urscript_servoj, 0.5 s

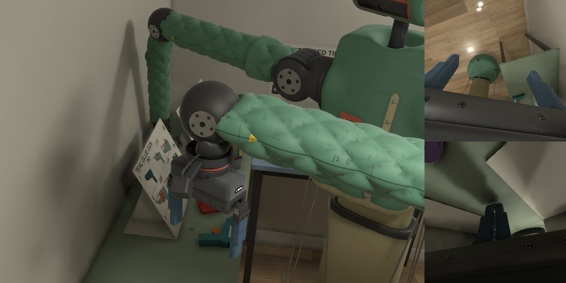R joints -4 98 -101 85 20 45 -20, -49 -834 840, 2 49 -87, -100 5 0, 3. L joints 102 24 -86 91 101 -98 68, 797 -26 1415, 0 0 -100, 0 -100 0, 110. Torso joints 896. Base. Camera 1273 329 1888, -71 -53 -46, -62 79 5
servoj([-0.0673, 1.7153, -1.7638, 1.4880, 0.3421, 0.7827, -0.3560]) # right
rq_move(247) # right
servoj([1.7757, 0.4127, -1.5083, 1.5808, 1.7587, -1.7077, 1.1874]) # left
rq_move(0) # left
set_torso([0.896])
set_base([0.000, 0.000, 0.0000])

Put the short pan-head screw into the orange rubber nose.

servoj([-0.0621, 1.7738, -1.7762, 1.5380, 0.3692, 0.7783, -0.3767]) # right
rq_move(255) # right
servoj([1.7755, 0.4139, -1.5082, 1.5816, 1.7587, -1.7074, 1.1870]) # left
set_base([0.000, 0.000, 0.0003])
